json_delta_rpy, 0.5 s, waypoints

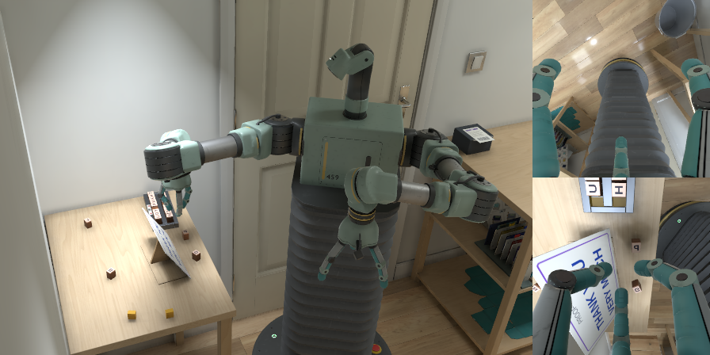R 46 -532 132, 4 -3 -100, 6 100 -2, 33, tips 0 -21 147, 23 13 147, -23 13 147. L 487 21 357, 0 0 -100, 50 -87 0, 142, tips 0 82 147, 71 -41 147, -71 -41 147. Base. Camera 1628 -70 1361, -82 -9 -56, -13 99 4

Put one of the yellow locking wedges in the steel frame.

{"right": {"position": {"x": 209.4, "y": 69.3, "z": 22.5}, "rotation": {"roll": 1.4, "pitch": 0.5, "yaw": -0.7}, "grip": 0.24, "thumb": {"thumb_x": 0.0, "thumb_y": 0.1, "thumb_z": 0.0}, "index": {"index_x": 0.1, "index_y": 0.1, "index_z": 0.0}, "middle": {"middle_x": 0.3, "middle_y": 0.1, "middle_z": -0.1}}, "left": {"position": {"x": -0.1, "y": 0.0, "z": 0.7}, "rotation": {"roll": -0.1, "pitch": 0.0, "yaw": 0.0}}}
